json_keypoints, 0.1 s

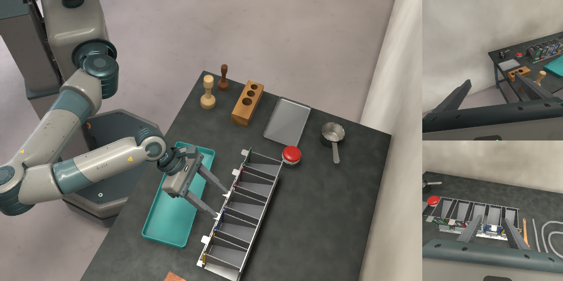R 289 -703 1009, 53 -47 -71, -66 -75 0, 64. L 600 53 1122, 43 -75 -50, -86 -51 3, 128. Camera 102 -1121 2051, 19 50 -85, 95 -32 3
{"right": {"points": [225.6, -647.2, 1094.1, 316.7, -671.9, 1008.9, 261.1, -734.8, 1009.1]}, "left": {"points": [547.9, 143.1, 1182.2, 536.1, 14.8, 1124.9, 663.1, 90.8, 1120.0]}}

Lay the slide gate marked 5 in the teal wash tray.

{"right": {"points": [221.4, -650.6, 1071.5, 304.5, -683.8, 985.9, 263.7, -729.2, 985.7]}, "left": {"points": [547.8, 143.2, 1182.0, 536.1, 14.8, 1124.9, 663.1, 90.8, 1120.0]}}
